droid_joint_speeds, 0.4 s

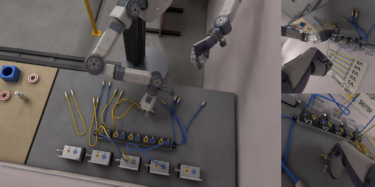R joints 25 74 -45 114 32 -93 120, 447 -483 13, 11 -1 -99, 18 -98 3, 1, tips 18 35 105, 18 58 108, 7 44 65, -9 40 58, -21 40 53. L joints 101 10 -99 86 -22 18 5, 539 -249 332, 54 -84 4, 72 48 50, 0, tips 14 -46 122, 22 -51 126, 4 -49 125, -13 -51 122, -28 -53 109. Torso joints 709. Base. Camera 658 -797 1184, -26 29 -92, 76 65 -1

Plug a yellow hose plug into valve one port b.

[0.04, 0.01, 0.03, 0.02, 0.04, -0.04, -0.04, 1.00, 0.002, 0.008, -0.004, 0.002, -0.006, -0.004, 0.000, 0.001, -0.002, -0.002, 0.002, -0.002, -0.001, 0.003, -0.002, 0.00, 0.00, 0.00, 0.00, 0.00, 0.00, 0.00, 0.99, 0.000, 0.000, 0.000, 0.000, 0.000, 0.000, 0.000, 0.000, 0.000, 0.000, 0.000, 0.000, 0.000, 0.000, 0.000, 0.000, 0.000, 0.000, 0.000]
